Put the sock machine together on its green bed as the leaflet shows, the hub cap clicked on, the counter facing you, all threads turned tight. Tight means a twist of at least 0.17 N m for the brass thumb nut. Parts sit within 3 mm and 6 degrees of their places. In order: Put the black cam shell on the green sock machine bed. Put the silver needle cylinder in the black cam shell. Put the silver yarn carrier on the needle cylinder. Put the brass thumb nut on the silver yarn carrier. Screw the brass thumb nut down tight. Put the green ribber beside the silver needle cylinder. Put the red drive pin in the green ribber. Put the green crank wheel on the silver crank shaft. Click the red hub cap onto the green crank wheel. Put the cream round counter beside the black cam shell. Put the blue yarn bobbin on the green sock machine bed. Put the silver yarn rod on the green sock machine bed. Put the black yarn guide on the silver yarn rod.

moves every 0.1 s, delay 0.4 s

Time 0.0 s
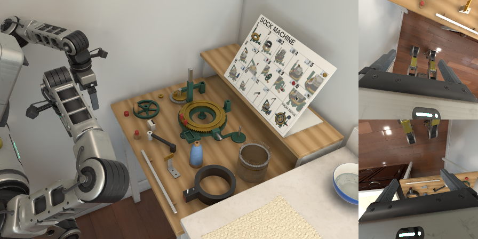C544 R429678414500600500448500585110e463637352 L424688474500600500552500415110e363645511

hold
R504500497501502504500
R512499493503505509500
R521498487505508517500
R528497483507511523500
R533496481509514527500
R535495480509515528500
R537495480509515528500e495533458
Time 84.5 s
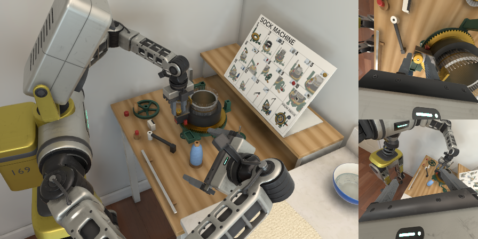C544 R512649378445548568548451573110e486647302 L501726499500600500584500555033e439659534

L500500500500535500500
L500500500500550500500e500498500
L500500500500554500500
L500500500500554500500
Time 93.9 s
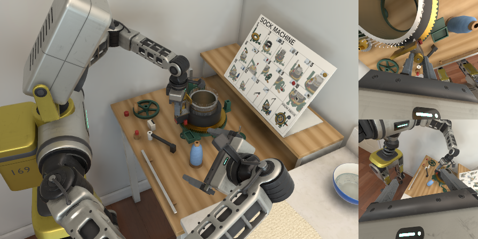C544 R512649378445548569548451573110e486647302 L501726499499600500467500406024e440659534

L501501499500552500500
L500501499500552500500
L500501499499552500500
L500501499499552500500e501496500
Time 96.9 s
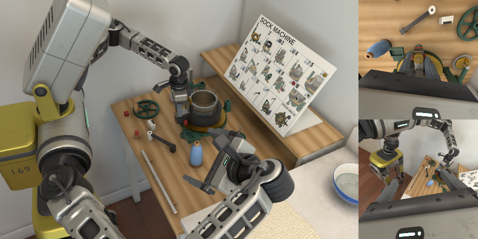C544 R512649378445548569548451573110e486647302 L501727499500600500476500597033e440658534

L500500500500454500500
L500500500500454500500
L500500500500454500500e501497500
L500500500500454500500
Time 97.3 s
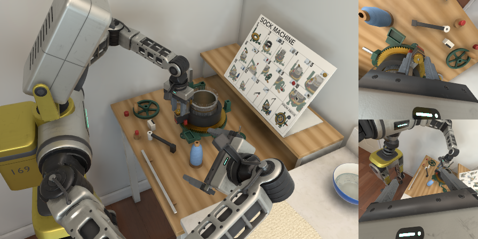C544 R512649378445548568548451573110e486647302 L501726499500600501419500558033e440657534

L500500500500458500500
L500500500500474500500
L500500500500491500500
hold
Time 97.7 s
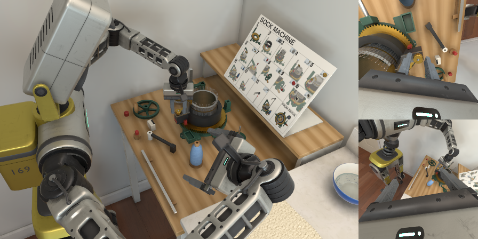C544 R512649378445548569548451573110e486647302 L501727499500600500400500492033e440658534

L500500500500500500467
hold
hold
hold
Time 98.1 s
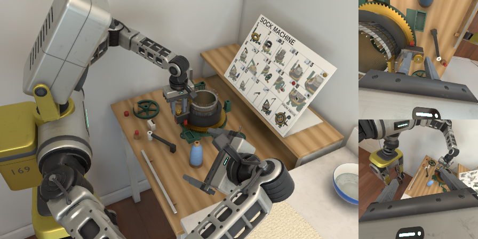C544 R512649378445548569548451573110e486647302 L501726499500600500408500461033e440658534

L500500500500503500500
L500500500500520500500
L500500500500539500500
L500500500500547500500
L501500500500548500500e501496500
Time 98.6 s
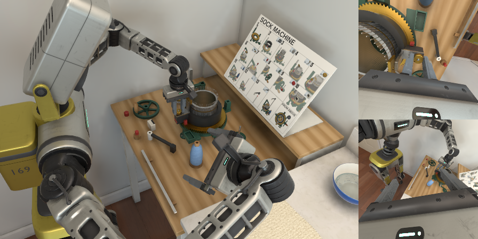C544 R512649378445548569548451573110e486647302 L501726499500600500408500461023e440658534

L501500500500548500500
L501500500500548500500
L501500500499548500500
L502500500499548499500
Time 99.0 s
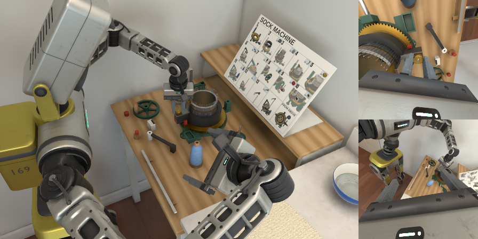C544 R512649378445548568548451573110e486647302 L501727499500600500400500507024e439659534

L501500499500549499500e501497500
L501500498500547499500
L501500498499539500500
L501500499499532500500
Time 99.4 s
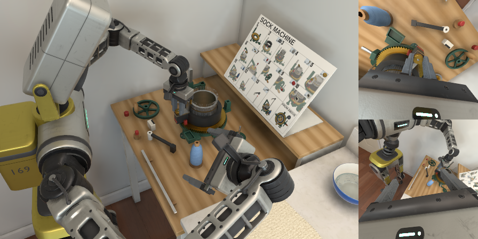C544 R512649378445548568548451573110e486647302 L501727499499600500429499570024e440658534

L500500499500523500500
L500500499500515500500
hold
L500500499500502500500
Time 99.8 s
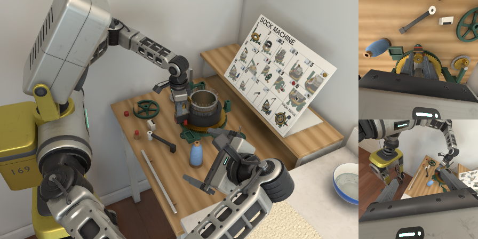C544 R512649378445548568548451573110e486647302 L501727499500600500487500599024e440657534

hold
hold
L500500499500500500510
hold
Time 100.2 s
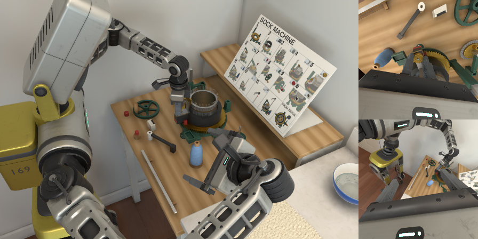C544 R512649378445548569548451573110e486647302 L501727499500600500512500599023e440658534

hold
hold
hold
hold
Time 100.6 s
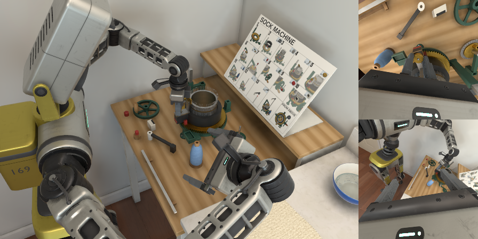C544 R512649378445548568548451573110e486647302 L501727499500600500512499599034e440658534

hold
L500500500500497500500
L500500500500481500500
L500500500500463500500e501498500
L500500501500455500500
L500500500500454500500
L500500500500454500500
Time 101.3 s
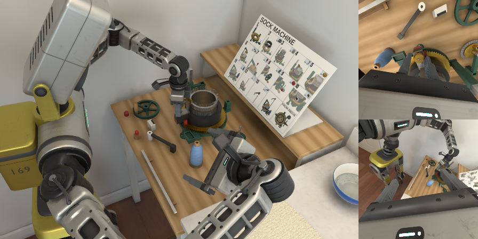C544 R512649378445548569548451573110e486647302 L501727499500600501511499599033e440658534

L500500500500454500500
L500500500500454500500e501497500
L500500500500454500500
L500500500500455500500
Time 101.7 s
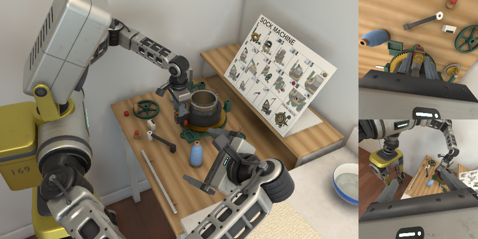C544 R512649378445548569548451573110e486647302 L501727499500600500451500587033e440658534

L499500500500455500500
L500500500500454500500
L500500500500457500500
L500500500500473500500e501497500
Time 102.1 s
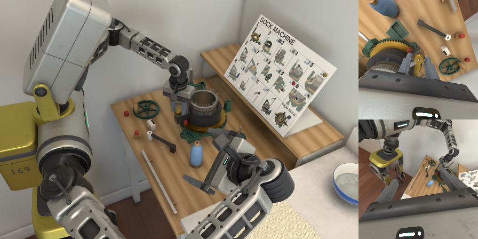C544 R512649378445548569548451573110e486647302 L501726499500600500406500535033e440657534

L500500500
hold
L500500500500500501467
hold
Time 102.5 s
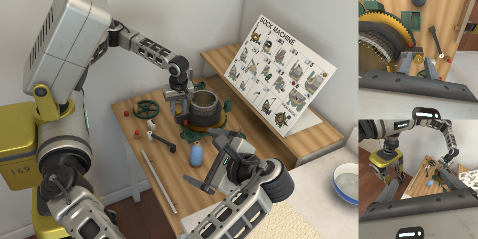C544 R512649378445548568548451573110e486647302 L501727499500600500405500469033e439659534

hold
hold
L500500500500504500500
L500500500500520500500
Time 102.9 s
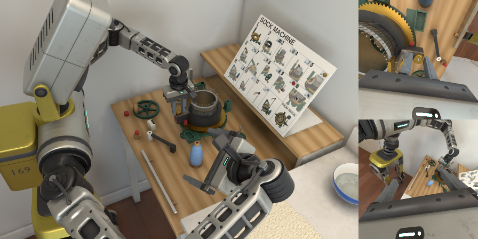C544 R512649378445548569548451573110e486647302 L501727499500600500408500461024e440658534

L500500500500538500500
L500500500500547500500
L501500500500548500500
L501500501500548500500e501496500
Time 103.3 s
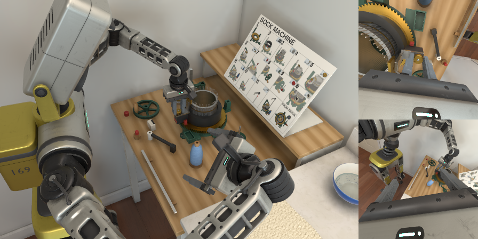C544 R512649378445548568548451573110e486647302 L501727499500600500406500466024e440658534

L501500500499549499500
L501500500499549499500
L501500500500548500500
L501500499500548500500
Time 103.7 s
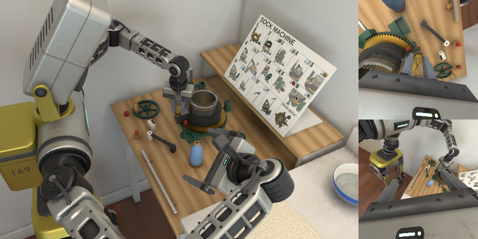C544 R512649378445548568548451573110e486647302 L501727499499600501405499533024e440658534

L501500499500547500500e501497500
L501500499499539499500
L500500499499531500500
L500500499500523500500
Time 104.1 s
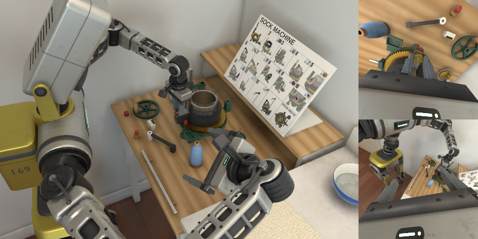C544 R512649378445548568548451573110e486647302 L501727499500600501451499587024e440658534

L500500499500515500500
L500500499500507500500
L500500500500502500500
hold
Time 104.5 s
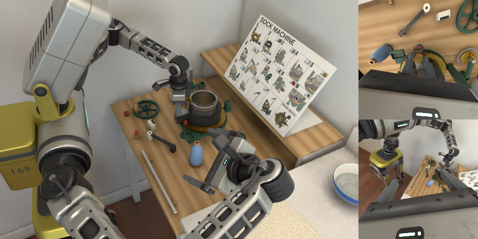C544 R512649378445548568548451573110e486647302 L501727499500600500503500600024e440657534

hold
L500500499500500500510
hold
L500500500
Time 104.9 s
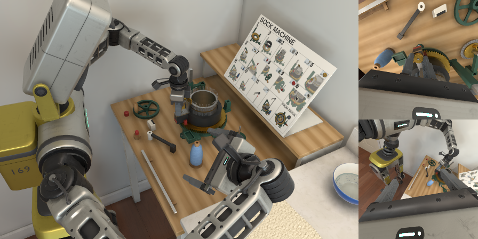C544 R512649378445548568548451573110e486647302 L501727499500600500512500599023e440657534

hold
hold
hold
hold
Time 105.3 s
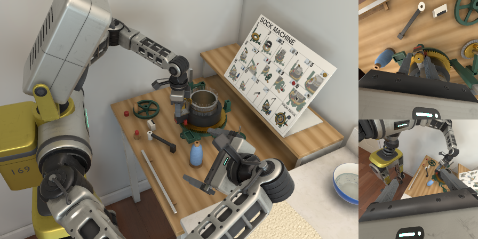C544 R512649378445548569548451573110e486647302 L501727499500600500513500599033e440657534

L500500501500497500500
L500500501500481500500
L500500500500463500500
L500500500500455500500e501498500
L500500500500454500500
L500500500500454500500
L499500500500454500500
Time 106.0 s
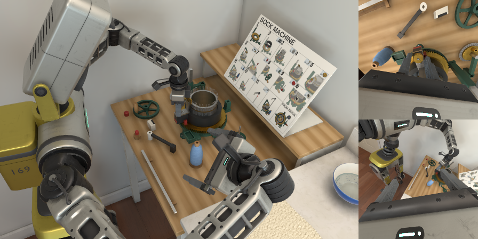C544 R512649378445548569548451573110e486647302 L501727499500600500500500600033e440658534

L500500500500454500500
L500500500500454500500e501497500
L500500500500454500500
L500500500500455500500
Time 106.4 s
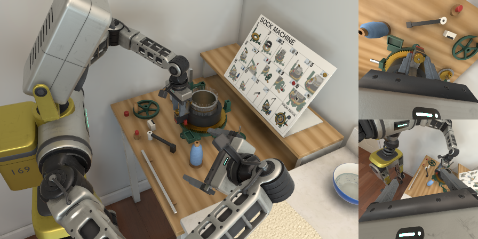C544 R512649378445548569548451573110e486647302 L501727499500600500437500577033e440658534

L500500500500455501500
L500500500500457500500
L500500499500473500500
L500500500
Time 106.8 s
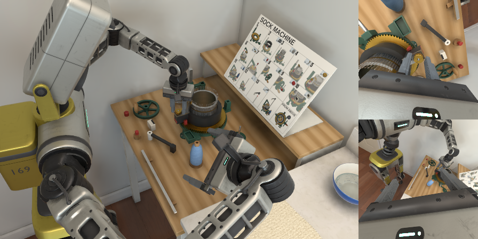C544 R512649378445548569548451573110e486647302 L501726499500600500402500518033e439657534

L500500500500499500500
L500500500500500500467
hold
hold
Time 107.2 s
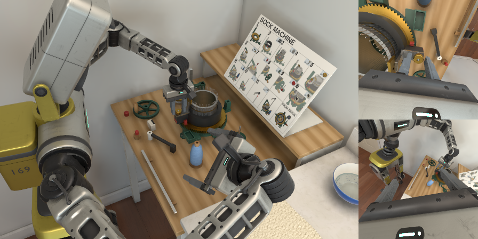C544 R512649378445548568548451573110e486647302 L501727499500600500408500462033e439659534

hold
L500500500500504500500
L500500500500520500500
L500500500500538500500e501496500
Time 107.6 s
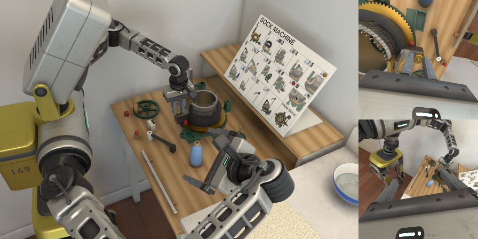C544 R512649378445548568548451573110e486647302 L501727499500600500408500461024e439659534

L501500500500547500500
L501500500500548500500
L501500500500548499500
L501500500500548499500
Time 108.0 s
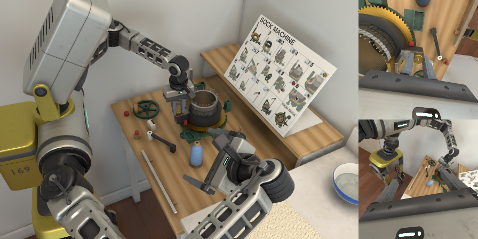C544 R512649378445548568548451573110e486647302 L501727499500600500404500472024e439659534

L501500500500548500500e501497500
L501500500500548500500
L501500499499549500500
L501500499499547500500
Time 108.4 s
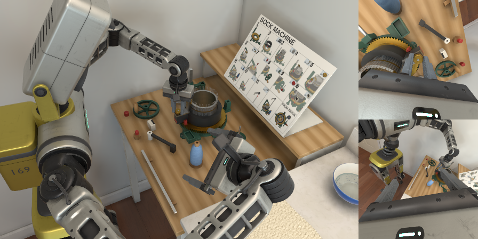C544 R512649378445548569548451573110e486647302 L501727499500600500409500541025e439658534

L501500499500539499500
L501500499500531499500e501497500
L500500499499523500500
L500500499499515500500
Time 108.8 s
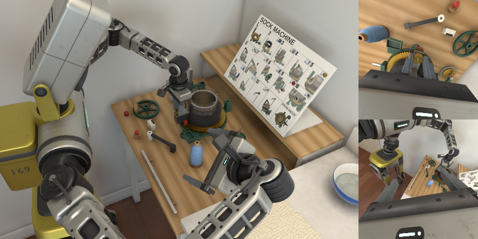C544 R512649378445548568548451573110e486647302 L501727499500600500459499591024e440658534

L500500499500507500500
hold
hold
L499500500500500500510
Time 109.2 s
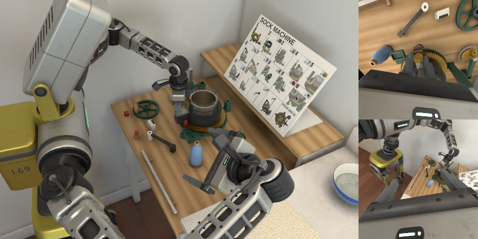C544 R512649378445548568548451573110e486647302 L501727499500600500506500600024e440657534

hold
hold
L500500500
hold
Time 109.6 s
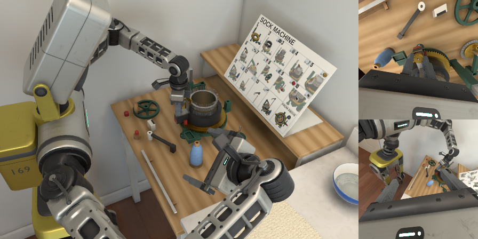C544 R512649378445548568548451573110e486647302 L501727499500600500512500599023e440657534

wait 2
L500500501500497500500
L500500501500481500500
L500500500500464500500
L500500500500456500500
L500500500500454500500e501498500
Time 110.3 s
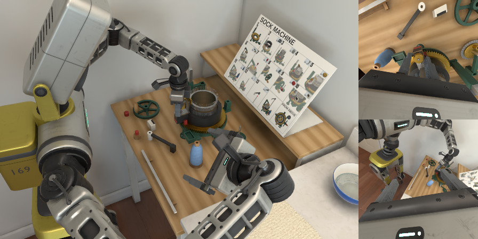C544 R512649378445548569548451573110e486647302 L501727499500600500512500599033e439657534

L500500500500454500500
L500499500500454500500
L500500500500454501500
L500500500500454500500
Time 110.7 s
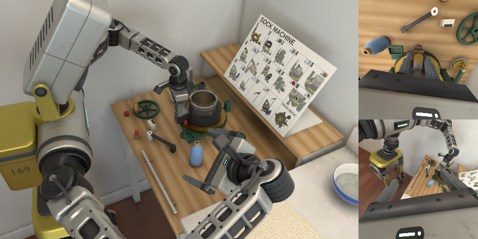C544 R512649378445548569548451573110e486647302 L501727499500600500467500594033e439658534

L500500500500454500500e500500500
L500500500500454500500
L500500500500454500500
L500500500500458500500e501498500
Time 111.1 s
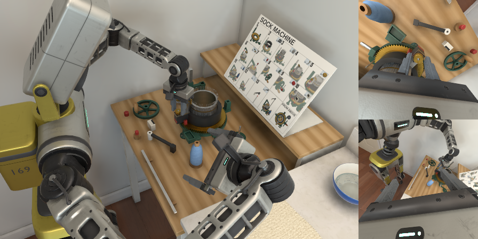C544 R512649378445548569548451573110e486647302 L501726499500600500414500551033e439658534

L500500500500474500500
L500500499500491500500
hold
L500500500500500500467
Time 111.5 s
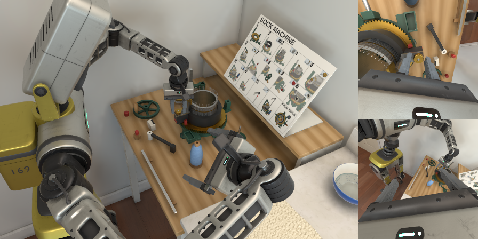C544 R512649378445548568548451573110e486647302 L501727499500600500401500484033e439659534

hold
hold
hold
L500500500500504500500
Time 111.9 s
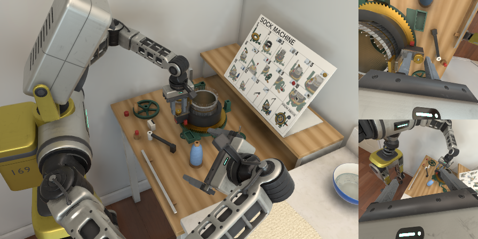C544 R512649378445548569548451573110e486647302 L501727499500600500408500461033e439658534

L500500500500520500500
L500500500500538500500
L500500500500547500500
L501500501500548500500
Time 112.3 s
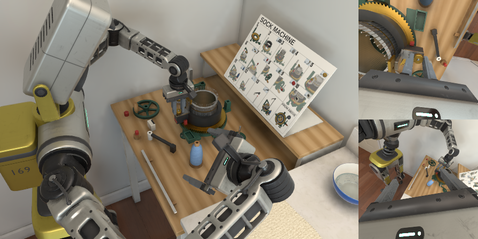C544 R512649378445548569548451573110e486647302 L501727499500600500408500461023e439658534

L501500501500548500500e501496500
L501500500500548500500
L501500499500548499500
L501500499500548499500
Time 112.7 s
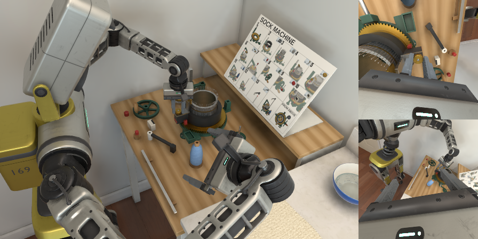C544 R512649378445548568548451573110e486647302 L501727499500600500400500507024e439658534

L501500499500549500500
L501500499500547500500e501498500
L500500499499539500500
L500500499499532500500
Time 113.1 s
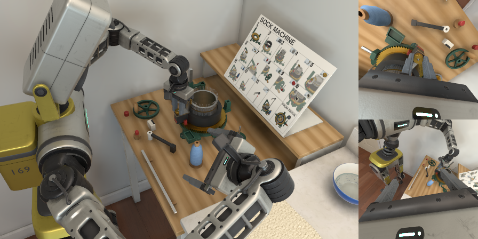C544 R512649378445548568548451573110e486647302 L501727499500600500429500571024e439658534

L500500500500523500500
L500500500500514500500
L500500500500507500500
hold
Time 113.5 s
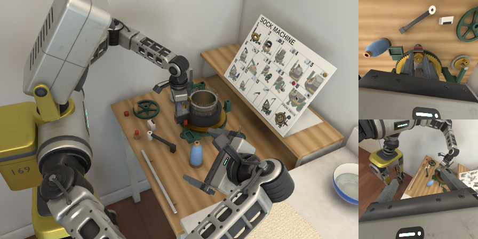C544 R512649378445548569548451573110e486647302 L501727499500600500488500599024e440657534

hold
L500500500500500500510
hold
hold
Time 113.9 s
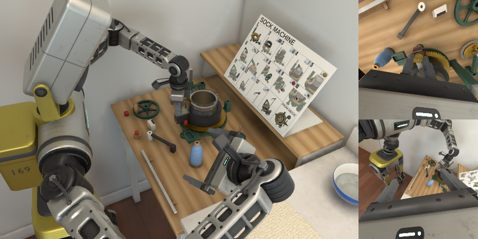C544 R512649378445548569548451573110e486647302 L501727499500600500512500599024e439658534

hold
hold
hold
L500500500500479500500
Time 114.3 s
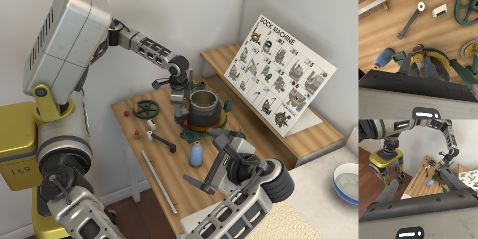C544 R512649378445548568548451573110e486647302 L501727499500600500512500599033e439658534

L500500500500457500500e501498500
L500500500500450500500
L500500500500453500500
L499500500500471500500
L500500500500490500500
hold
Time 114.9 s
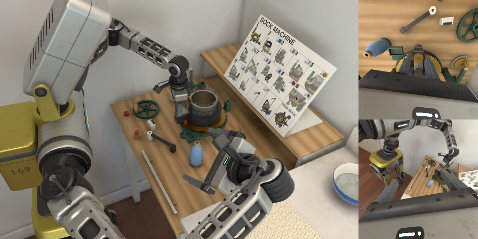C544 R512649378445548568548451573110e486647302 L501727499500600500472500596033e439658534

L500500500500500500467
L500500500
hold
hold
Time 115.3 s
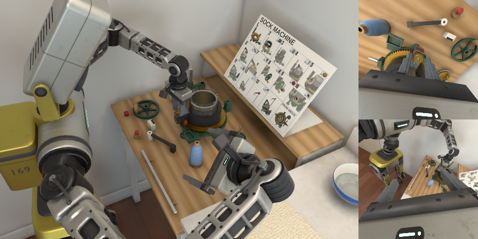C544 R512649378445548568548451573110e486647302 L501727499500600500440500580033e439658534

hold
hold
L500500500500503500500
L500500500500506500500
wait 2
L500500500500501500510
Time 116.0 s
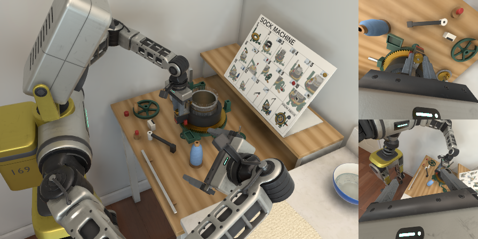C544 R512649378445548569548451573110e486647302 L501727499500600500440500580024e439658534

L500500500500501500509
hold
hold
hold
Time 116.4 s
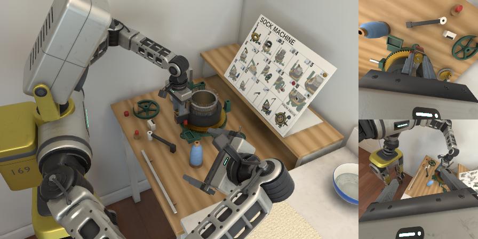C544 R512649378445548569548451573110e486647302 L501727499500600500444500583024e439658534

hold
L500489500
L500478500
L498475503500497501500
L496477508500492502500e494488502
L492481518500483503500
